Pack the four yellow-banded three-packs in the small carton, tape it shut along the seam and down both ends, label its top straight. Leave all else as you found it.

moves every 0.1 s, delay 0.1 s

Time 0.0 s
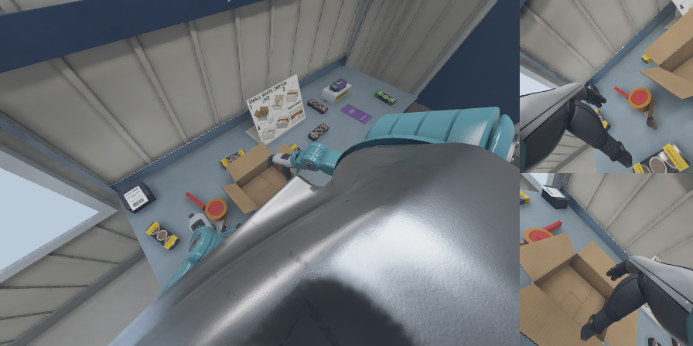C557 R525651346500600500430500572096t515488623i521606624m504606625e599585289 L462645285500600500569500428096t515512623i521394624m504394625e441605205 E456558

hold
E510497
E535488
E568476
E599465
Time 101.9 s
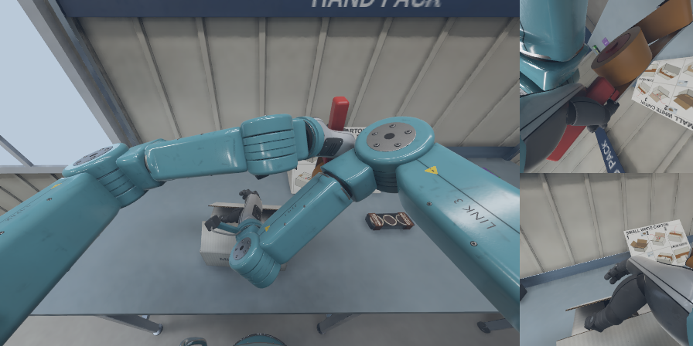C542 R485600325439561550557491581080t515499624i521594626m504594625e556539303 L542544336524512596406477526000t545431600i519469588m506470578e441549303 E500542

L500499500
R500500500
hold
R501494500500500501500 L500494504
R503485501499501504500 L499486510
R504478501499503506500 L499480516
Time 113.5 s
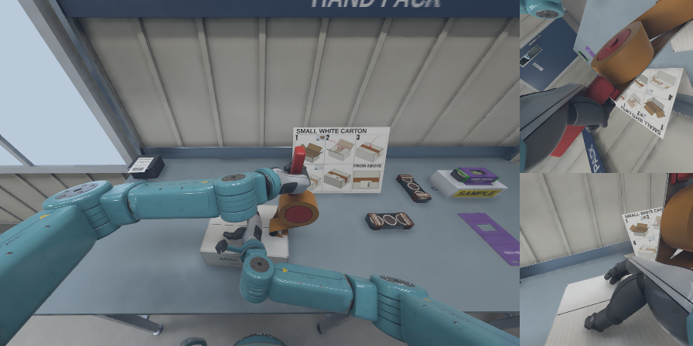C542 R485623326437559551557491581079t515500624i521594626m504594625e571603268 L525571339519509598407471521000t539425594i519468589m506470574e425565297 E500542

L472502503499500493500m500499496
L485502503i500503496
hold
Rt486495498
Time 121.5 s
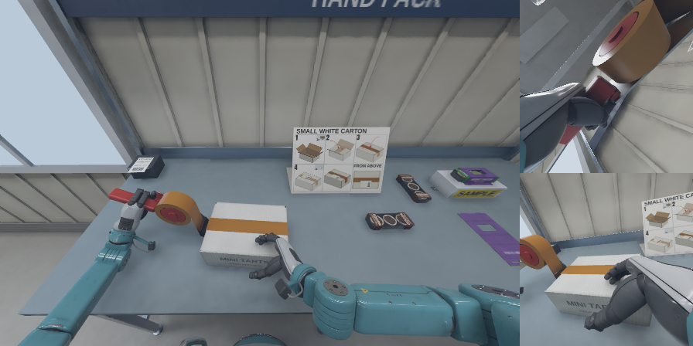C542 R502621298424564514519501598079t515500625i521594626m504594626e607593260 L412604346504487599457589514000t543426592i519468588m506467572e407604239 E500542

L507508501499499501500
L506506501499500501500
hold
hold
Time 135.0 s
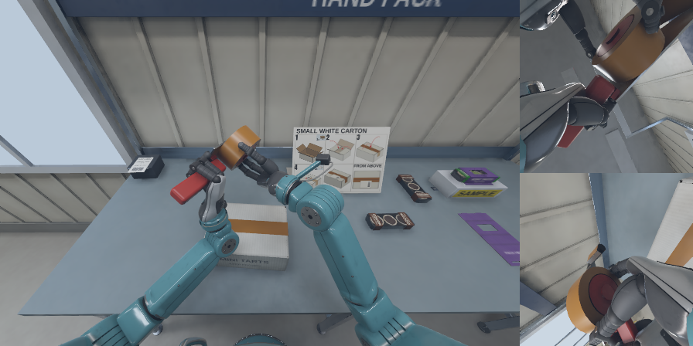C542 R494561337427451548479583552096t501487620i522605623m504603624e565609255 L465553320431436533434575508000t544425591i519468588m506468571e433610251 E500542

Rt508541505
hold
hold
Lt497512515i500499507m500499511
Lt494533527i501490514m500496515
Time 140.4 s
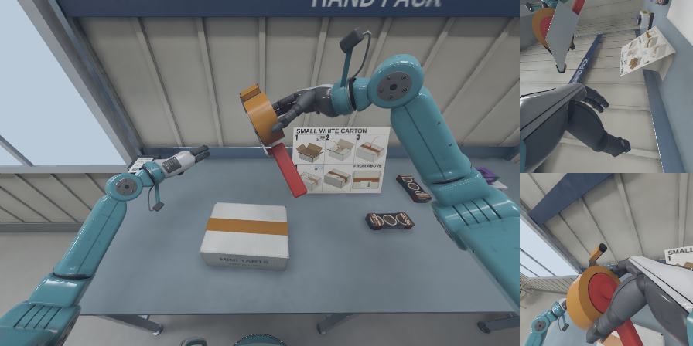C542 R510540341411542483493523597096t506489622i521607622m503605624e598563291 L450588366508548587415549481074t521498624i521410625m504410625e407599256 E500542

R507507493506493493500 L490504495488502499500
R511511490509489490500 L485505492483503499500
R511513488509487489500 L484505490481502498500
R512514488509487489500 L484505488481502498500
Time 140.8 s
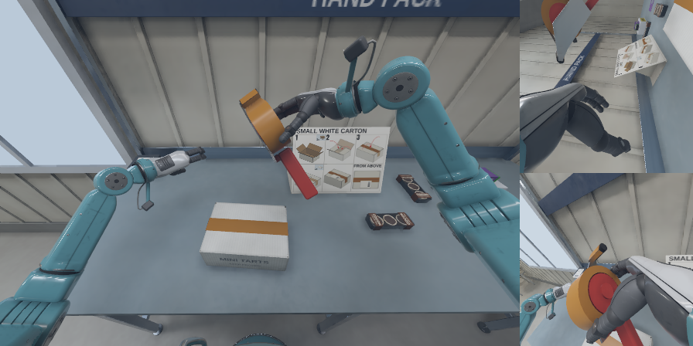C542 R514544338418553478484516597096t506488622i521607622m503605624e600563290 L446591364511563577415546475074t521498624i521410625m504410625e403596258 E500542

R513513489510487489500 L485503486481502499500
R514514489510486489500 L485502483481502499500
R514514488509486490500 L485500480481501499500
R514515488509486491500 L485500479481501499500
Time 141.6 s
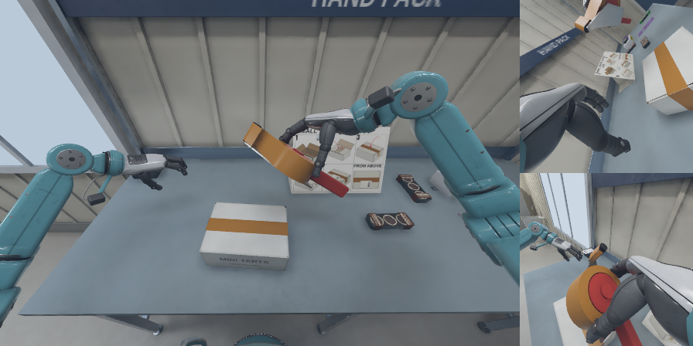C542 R526559327449580469448499585096t506488622i521607622m503605624e608564284 L433593346515593533415529456074t521498624i521410625m504410625e391583259 E500542

R516516488508484493500 L486498474480500500500
R516517488508484493500 L489498480485500500500
R516517489509484493500 L495499490
R516517488509484494500 L499500497498501500500
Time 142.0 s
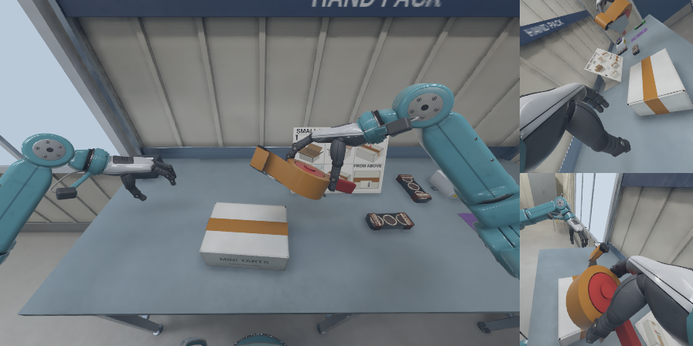C542 R533566322465589470429496571096t507488622i521607622m504605624e612565280 L428592336515598510415518450074t521498624i521410625m504410625e386578258 E500542

R517517488508483494500
R517519488508483495500
R516519488508483495500
R516520488508483496500
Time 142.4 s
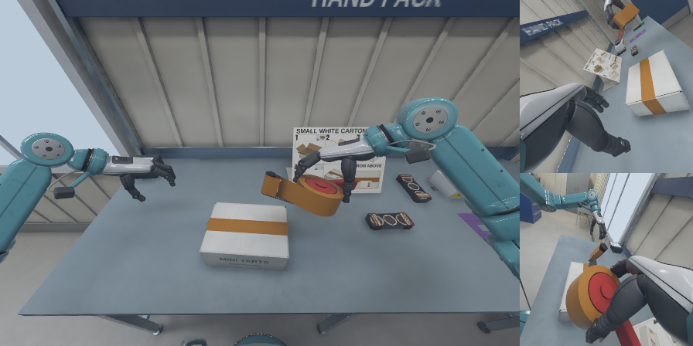C542 R541575317479594475414494551096t507488622i521607622m504604624e615567276 L428592336515598509415518451074t521498624i521410625m504410625e386577258 E500542

R517521488508483496500
R517522489507482497500
R516522489507482498500
R516523489508482498500
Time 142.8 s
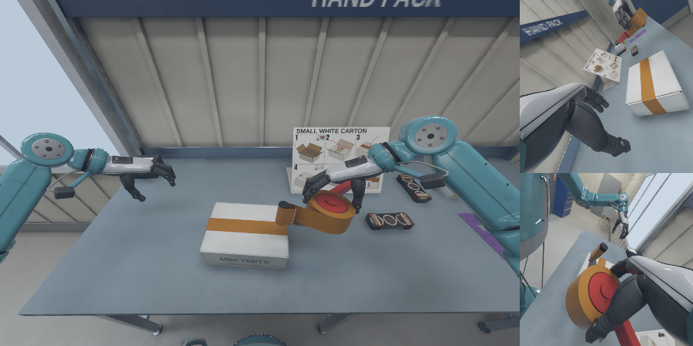C542 R548584313489598482404494526096t507488622i521607622m504604624e619569270 L428592336515598509415518451074t521498624i521410625m504410625e386577258 E500542

R516524488508482498500
R516525488507482498500
R515525488507482499500
R515525488507482499500
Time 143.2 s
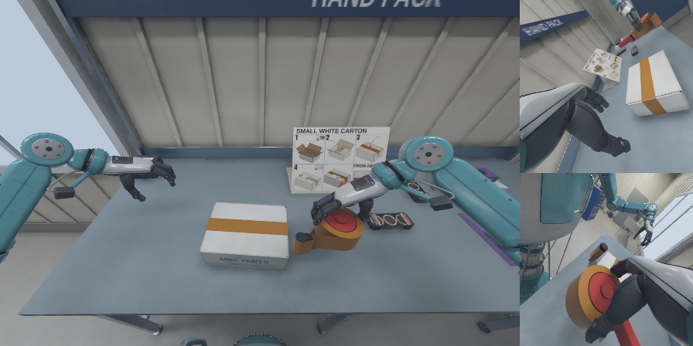C542 R555595308495599491400495500096t507488622i521607622m504604624e622572264 L428592336515598509415518451074t521498624i521410625m504410625e386577258 E500542

R515525488507482499500
R512519491506486500500
R506509496503493500500
R502501499
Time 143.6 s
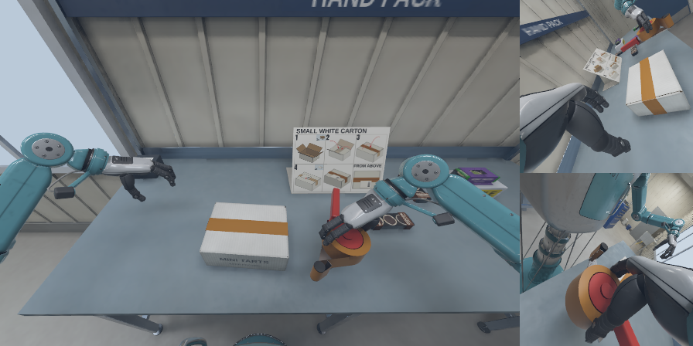C542 R561605304496600499403496478096t508488622i521607622m504604624e624573258 L428592336515598509415518451074t521498624i521410625m504410625e386577258 E500542

hold
hold
B500501501
B503505505
B507513513
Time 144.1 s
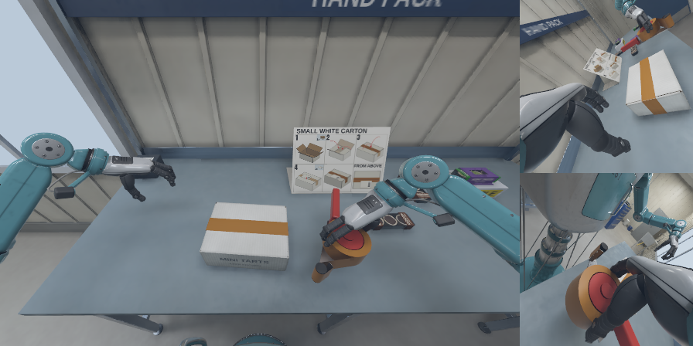C542 R561605304496600499403496477096t508488622i521607622m504604624e625573257 L428592336515598509415518451074t521498624i521410625m504410625e386577259 E500542

B512523523
B516533533
B520542541
B523548547
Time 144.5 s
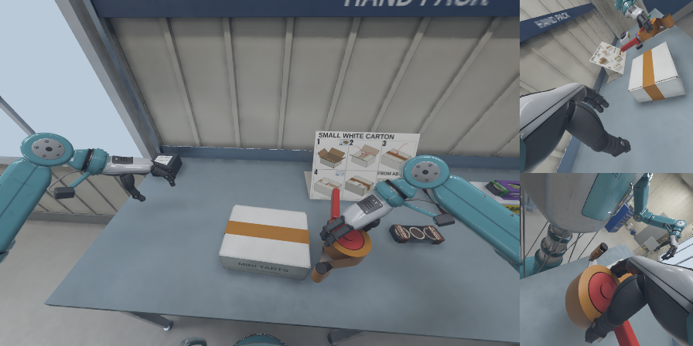C542 R561605304496600499403496477096t508488622i521607622m504604624e627573254 L428592336515598509415517451074t521498624i521410625m504410625e388577259 E500542

B525553552
B526557556
B527559558
L499500499 B527560558
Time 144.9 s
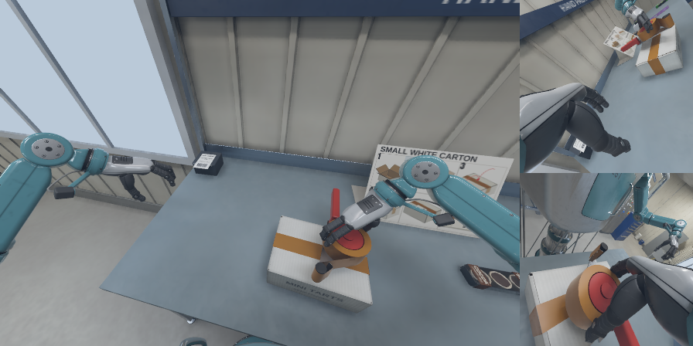C542 R561605304497600499403496477096t508488622i521607622m504604624e628573253 L428592336515598509415518451074t521498624i521410625m504410625e390577259 E500542

B527558557
B525555554
B523550549
R500498498501500500500 B521544544
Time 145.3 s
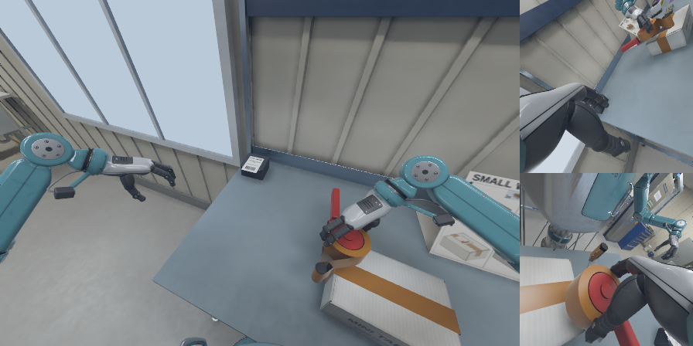C542 R561605304497600498403496477096t508488622i521607622m504604624e628573253 L428592335515598509415518451074t521498624i521410625m504410625e390577259 E500542

B518537537
B514529528
B510519519
R502499499 B505509510
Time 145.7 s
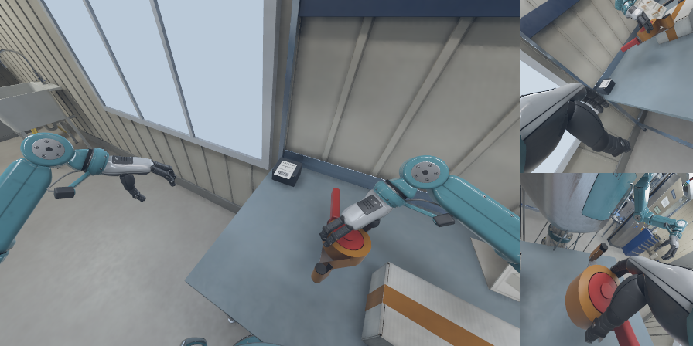C542 R561605304497600499403497477096t508488622i521607622m504604624e627573256 L428592335515598509415518451074t521498624i521410625m504410625e388577258 E500542

hold
hold
hold
hold
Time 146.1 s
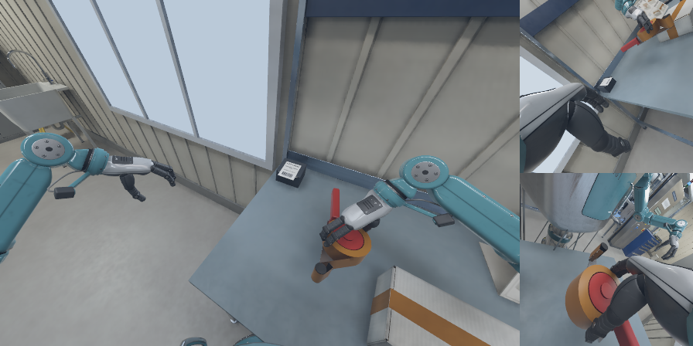C542 R561605304497600499403497477096t508488622i521607622m504604624e624573258 L428592336515598509415518451074t521498624i521410625m504410625e385577259 E500542

hold
hold
hold
R499520501502499500500
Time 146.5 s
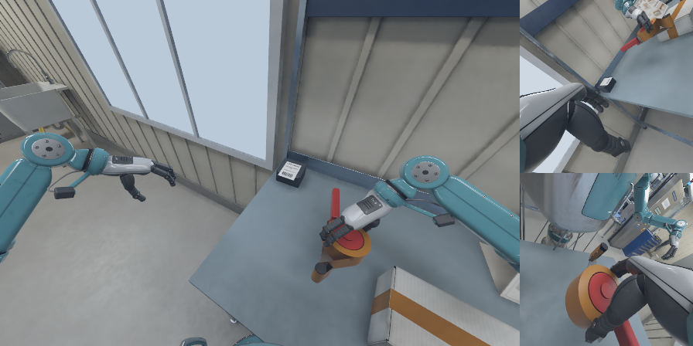C542 R561605304497600499403497477096t508488622i521607622m504604624e625573257 L428592336515598509415518451074t521498624i521410625m504410625e386577258 E500542

R499541503503498500500
R499551503503497500500
R499546503504497500500
R499529501
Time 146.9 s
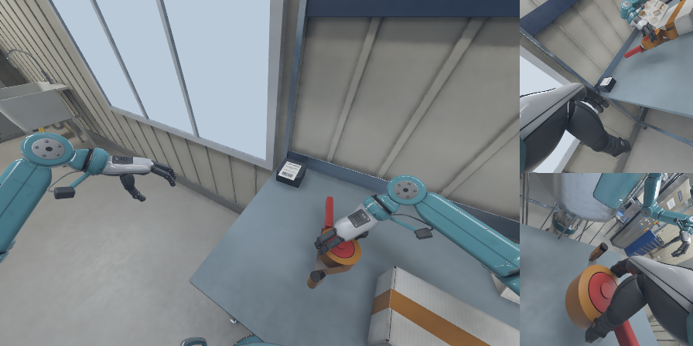C542 R561622305497600502403497474096t508488622i521607622m504604624e623578255 L428592336515598509415518451074t521498624i521410625m504410625e386577258 E500542

R499510500
hold
R500498500
hold
hold
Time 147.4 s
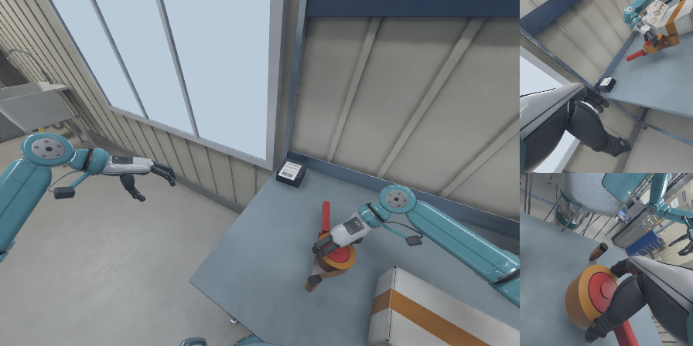C542 R560627306497600504404498473096t508488622i521607622m504604624e621581254 L428592336515598509415518451074t521498624i521410625m504410625e386577258 E500542

R500509500501500500500
R500519500
R500523500
R500520500
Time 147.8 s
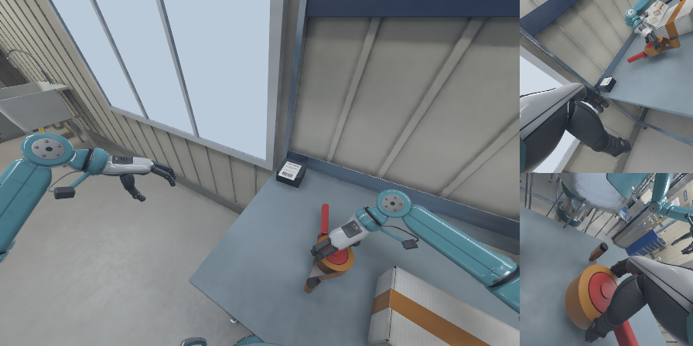C542 R560632306497600505404498473096t508488622i521607622m504604624e621582253 L428592336515598509415518451074t521498624i521410625m504410625e386577258 E500542

R500518500
R500516500
R500512500
R500508500
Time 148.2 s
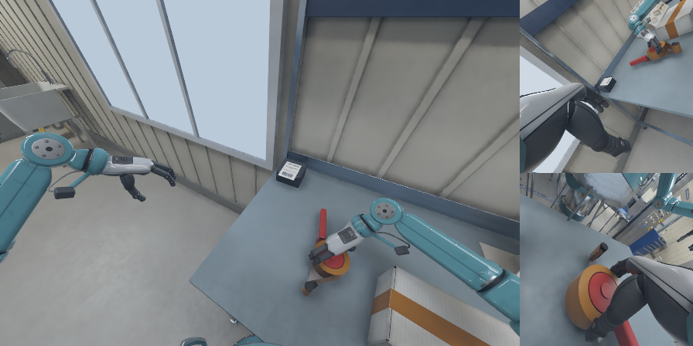C542 R560640306497600505404498473096t508488622i521607622m504604624e619585253 L428592336515598509415518451074t521498624i521410625m504410625e386577258 E500542

R500503500
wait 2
R500501500t501520504i500490503m500489501
Rt499500500i500500501m500500501
Rt500499500i500501500m500501500
R500499500t500499500i500500499m500501500
R500490500i500501499m500502500
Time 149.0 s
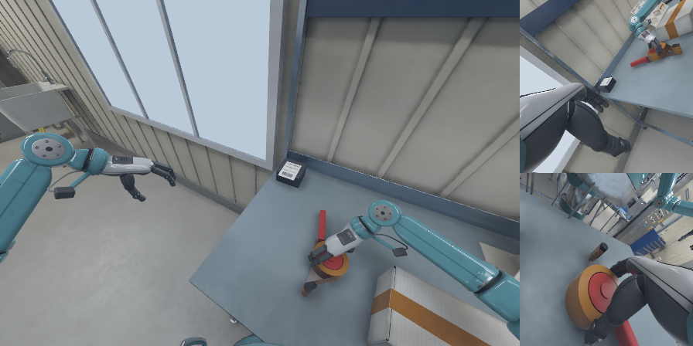C542 R560642306496600505404498473096t508485621i521610621m504606624e618586253 L428592336515598509415518451074t521498624i521410625m504410625e386577259 E500542

R500479500t500499500i500502498m500502500
R500468500t502493496i500511493m500509495
R500462500t504489494i500515490m500512493
R502456504501502501500t505492496i500511493m500509495
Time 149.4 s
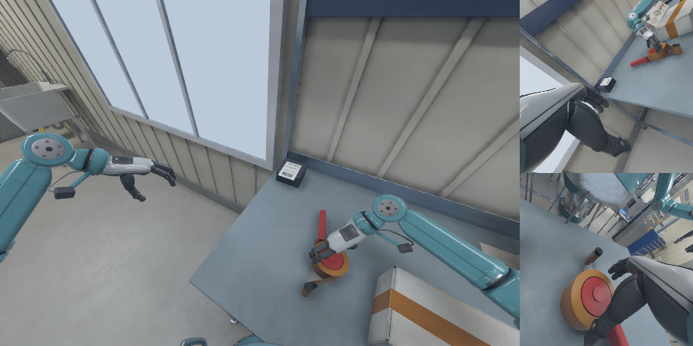C542 R560634306497600505404498473096t508482620i521613619m504610623e620583253 L428592336515598509415518451074t521498624i521410625m504410625e386577258 E500542

R504456508502504501500t504497498
R504471506502504501500i500499501
Rt501500499i500497502
Rt501500500i500496503
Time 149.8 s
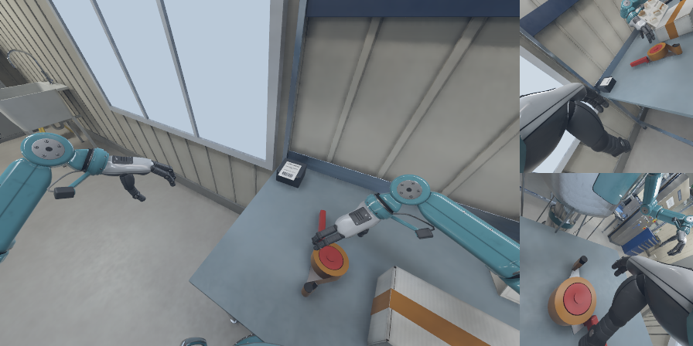C542 R562618308496600508403498477096t514476616i521624612m504618618e624577254 L428592336515598509415518451074t521498624i521410625m504410625e386577258 E500542

Rt501500500i500496503
Ri500496503
Re502496502
Re504491503
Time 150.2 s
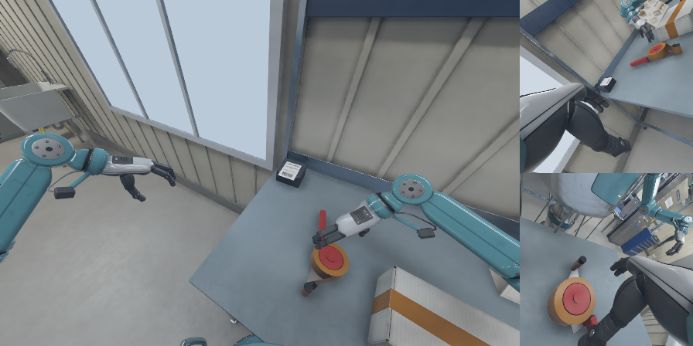C542 R562617308496600508403498477096t515475616i521619616m504618618e624577254 L428592336515598509415518451074t521498624i521410625m504410625e386577258 E500542

R500499501e505488503
R501494504501502501500t500502501i500498502m500496503e505489502
R507479514504507502500t500508505i500492505m500490506e507489499
R512465523507513504500t500511506i500489507m500487506
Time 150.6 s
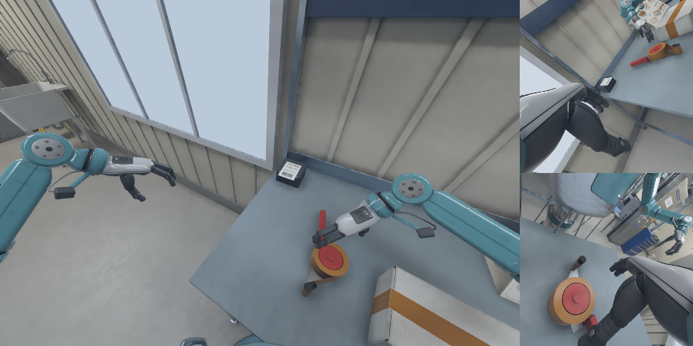C542 R562617309496600509402498478096t515476616i521617617m504618619e626573255 L428592336515598509415518451074t521498624i521410625m504410625e386577258 E500542

R514458529509516505500t501510505i500488506m500487504
R514459529510516505500t501508503i500488504m500489502
R514461528510516505500t500510503i500489502m500490501
R514464527510516505500t500510502i500492501m500488500
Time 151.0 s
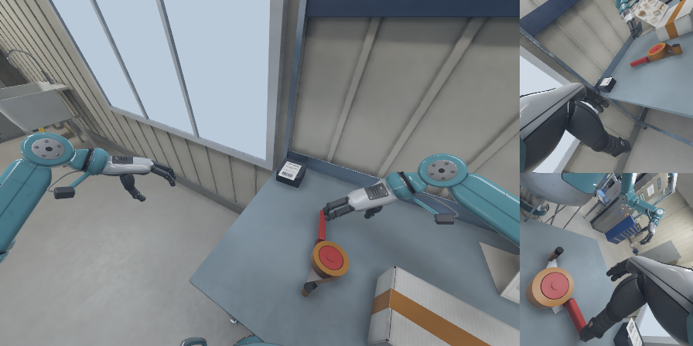C542 R567601320493597521400493498096t515487623i521603625m504602625e629567254 L428592336515598509415518451074t521498624i521410625m504410625e386577258 E500542

R513469525510516505500i500490500m500488500
R513473523510516504500t500503500i500488500m500488500
R513477521509516504500t500506500i500488500m500488500
R512480519509516505500t500511500i500488500m500488500
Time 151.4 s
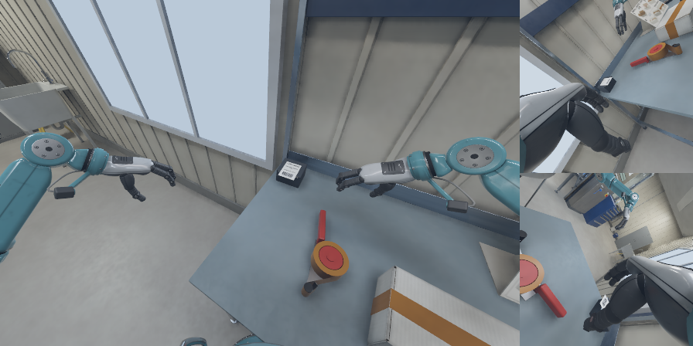C542 R573587332493593536403485520076t515497625i521590625m504587625e632563251 L428592336515598509415518451074t521498624i521410625m504410625e386577258 E500542

R512484517510516505500t500511500i500488500m500488500
R512487516510516505500t500510500i500488500m500488500
R511490515510516505500t500510500i500489500m500495500
R511493514510516504500t500511500i500495500m500495500
